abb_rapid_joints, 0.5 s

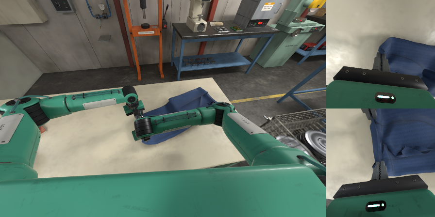R joints 60 10 -92 114 41 -92 80, 410 92 872, 30 12 -95, 39 -92 0, 2. L joints 73 38 -93 104 73 -80 91, 540 148 867, 0 0 -100, 39 -92 0, 3. Torso joints 684. Base. Head -3 52. Camera 131 -2 1468, 62 -3 -79, -5 -100 0
T_ROB_R: MoveAbsJ [60.1,9.7,-92.3,114.3,41.0,-92.2,79.6], vmax, fine, tool0;
T_ROB_R: g_MoveTo 2.2;
T_ROB_L: MoveAbsJ [72.9,37.6,-93.3,104.0,73.4,-80.0,91.3], vmax, fine, tool0;
T_ROB_L: g_MoveTo 3.3;
Set_torso [684.1];
Set_base [0.0,0.0,0.0];
Set_head [-2.9,51.6];

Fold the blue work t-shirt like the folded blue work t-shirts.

T_ROB_R: MoveAbsJ [64.6,15.0,-87.8,120.0,47.3,-94.4,77.8], vmax, fine, tool0;
T_ROB_R: g_MoveTo 0.0;
T_ROB_L: MoveAbsJ [77.1,32.7,-90.8,101.9,77.7,-84.5,92.9], vmax, fine, tool0;
T_ROB_L: g_MoveTo 0.0;
Set_head [-3.0,51.5];
